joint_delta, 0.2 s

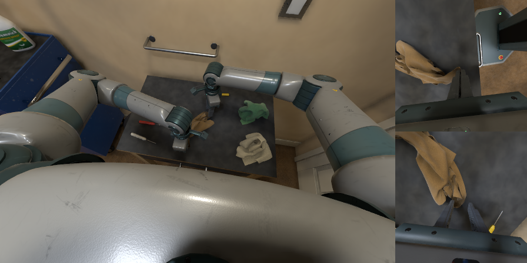R joints 66 13 -92 90 66 -83 -31, 552 13 790, -1 0 -100, 94 34 -1, 42. L joints 59 31 -101 135 52 -92 16, 327 102 806, 0 0 -100, -100 2 0, 2. Torso joints 768. Base. Camera 116 11 1470, 41 6 -91, 15 -99 0

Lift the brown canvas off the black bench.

R490498495490488512498500 L500500500500500500500501 B500500500
